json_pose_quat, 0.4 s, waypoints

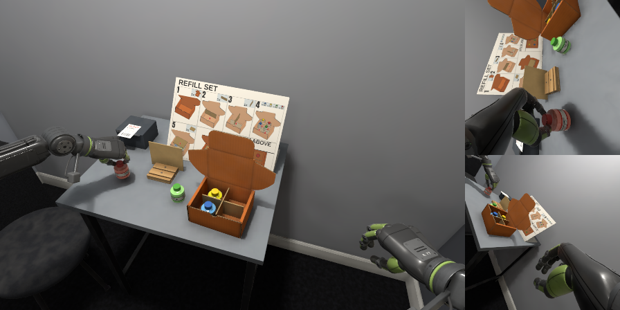R 444 -434 995, 38 13 -92, 75 54 38, 13, tips 15 33 125, 24 61 125, 6 61 126, -10 40 66, -21 39 60. L 624 318 876, 42 23 -88, -55 84 -4, 9, tips 15 -30 124, 17 -62 125, 7 -44 66, -10 -40 58, -21 -40 53. Base. Camera 76 -218 1506, 73 19 -65, 28 -96 3
{"right": {"position": [0.444, -0.434, 0.995], "rotation": [0.139, 0.457, 0.866, 0.148], "gripper": 0.013, "thumb": [0.015, 0.033, 0.125], "index": [0.024, 0.061, 0.125], "middle": [0.006, 0.061, 0.126], "ring": [-0.010, 0.040, 0.066], "little": [-0.021, 0.039, 0.060]}, "left": {"position": [0.624, 0.318, 0.876], "rotation": [0.242, -0.283, 0.927, 0.050], "gripper": 0.009, "thumb": [0.015, -0.030, 0.124], "index": [0.017, -0.062, 0.125], "middle": [0.007, -0.044, 0.066], "ring": [-0.010, -0.040, 0.058], "little": [-0.021, -0.040, 0.053]}, "base": [0.000, 0.000, 0.000]}

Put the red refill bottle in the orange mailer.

{"right": {"position": [0.443, -0.434, 0.995], "rotation": [0.139, 0.457, 0.866, 0.149], "middle": [0.006, 0.062, 0.125], "little": [-0.021, 0.039, 0.059]}, "left": {"position": [0.604, 0.247, 0.921], "rotation": [0.241, -0.290, 0.925, 0.051], "gripper": 0.000, "thumb": [0.017, -0.049, 0.118], "index": [0.019, -0.043, 0.118], "middle": [0.007, -0.044, 0.063], "ring": [-0.010, -0.041, 0.056], "little": [-0.021, -0.041, 0.052]}}
